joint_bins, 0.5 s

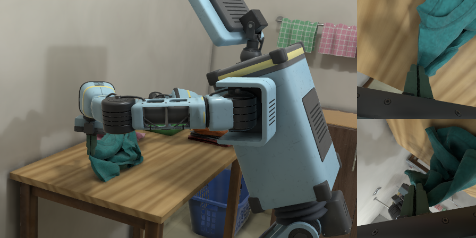R joints 82 37 -63 80 -53 45 -121, 606 -71 931, 19 93 -30, -67 -10 -73, 2. L joints 108 28 -86 76 -97 89 -25, 593 172 892, 0 0 -100, -96 -29 0, 2. Torso joints 416. Base. Camera -290 1522 1461, 37 -89 -26, -91 -40 8

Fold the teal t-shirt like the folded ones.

132 105 131 72 125 176 69 3 121 111 125 92 124 117 93 3 128 128 128 128
